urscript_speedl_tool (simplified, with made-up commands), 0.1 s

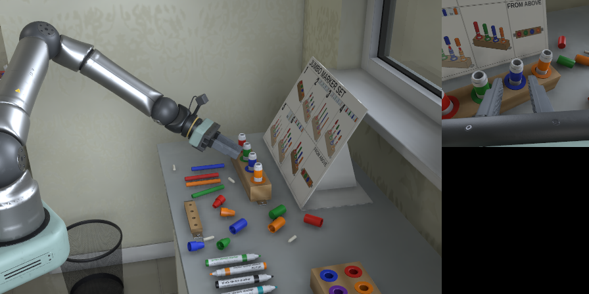R 24 669 1279, 86 43 -27, -24 -13 -96, 35. Base. Camera 763, -1 46 89, 100 2 0

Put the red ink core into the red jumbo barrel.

speedl(in_tool([-0.055, -0.015, -0.060, 0.27, -1.02, -0.32]), a=5)
rq_move(196)
set_base([0.000, 0.000, 0.00])
